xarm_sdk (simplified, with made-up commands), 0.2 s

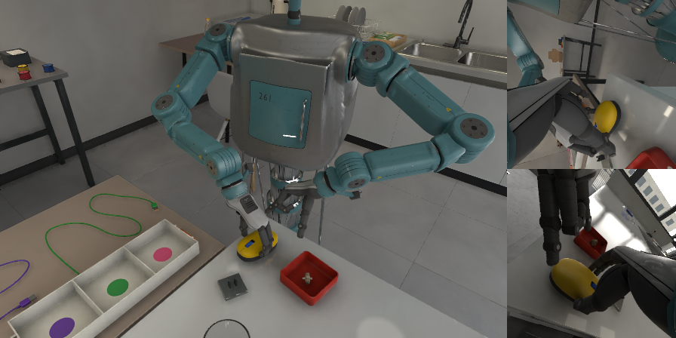R 464 94 40, 0 1 -100, 39 92 1, 64, tips 15 7 124, 21 86 125, 4 86 125. L 402 147 82, 54 -22 -81, 38 93 0, 72, tips 15 13 123, 15 -106 124, 6 -43 74. Base. Camera 1019 364 682, -74 -37 -56, -45 89 1
right.set_servo_cartesian([464.5, 94.4, 40.1, 179.5, 0.0, 157.3])
right.set_gripper_position(568)
right.move_thumb(14.9, 6.8, 124.2)
right.move_index(21.0, 86.2, 125.3)
right.move_middle(3.9, 85.7, 125.4)
left.set_servo_cartesian([402.0, 146.6, 81.6, 179.7, 35.9, 157.6])
left.set_gripper_position(638)
left.move_thumb(14.9, 12.6, 122.9)
left.move_index(15.1, -105.5, 123.8)
left.move_middle(6.4, -43.3, 74.2)
base.move(0.0, 0.0, 0.0)

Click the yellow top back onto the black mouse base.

right.set_servo_cartesian([458.6, 78.5, 71.0, 176.7, 1.4, 157.2])
right.set_gripper_position(676)
right.move_thumb(14.9, -1.2, 124.2)
right.move_index(21.0, 93.7, 125.3)
right.move_middle(3.9, 93.2, 125.4)
left.set_servo_cartesian([393.6, 173.5, 95.1, 179.7, 35.9, 157.6])
left.set_gripper_position(639)
left.move_thumb(15.4, 12.9, 122.3)
left.move_index(15.3, -106.3, 123.4)
left.move_middle(6.4, -43.3, 74.4)
base.move(0.1, -0.1, 0.0)
